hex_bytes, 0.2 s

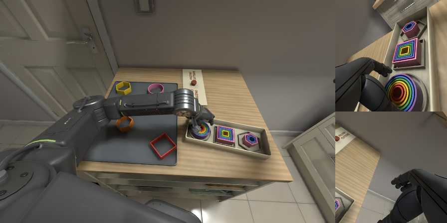R 409 208 223, 0 100 0, 32 0 95, 81, tips 13 -10 103, 18 89 104, 3 90 105, -11 90 102, -24 88 86. L 141 477 309, 1 100 -1, -90 0 -43, 81, tips 12 9 103, 20 -87 105, 5 -88 105, -9 -34 55, -18 -34 49. Base. Head 18 51. Camera 529, 0 77 63, 100 0 0

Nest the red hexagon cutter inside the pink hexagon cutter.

8008008008008008000008008008008008008008008008008008008008008008008048017EA8008008000008008008008008008008008008008008008007FB80D80A800800800800800
